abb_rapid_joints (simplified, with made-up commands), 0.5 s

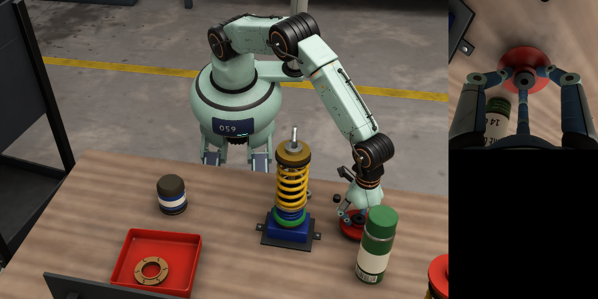R joints -36 50 69 -8 53 -56, 474 376 42, -1 0 -100, -12 99 0, 40, tips 0 -28 146, 27 16 146, -22 12 146. Torso joints 166. Base. Camera 1410 129 1097, -75 -9 -65, -8 100 -4
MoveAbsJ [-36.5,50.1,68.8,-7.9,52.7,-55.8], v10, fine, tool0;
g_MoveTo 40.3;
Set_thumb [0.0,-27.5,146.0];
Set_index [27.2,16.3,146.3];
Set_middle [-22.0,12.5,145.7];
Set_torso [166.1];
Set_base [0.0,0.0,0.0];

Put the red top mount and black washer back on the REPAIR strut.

MoveAbsJ [-37.2,43.0,68.3,-7.7,60.5,-54.3], v200, fine, tool0;
g_MoveTo 25.4;
Set_thumb [0.0,-13.3,140.6];
Set_index [9.2,5.1,139.1];
Set_middle [-5.5,3.5,138.2];
Set_base [0.0,-0.1,0.0];
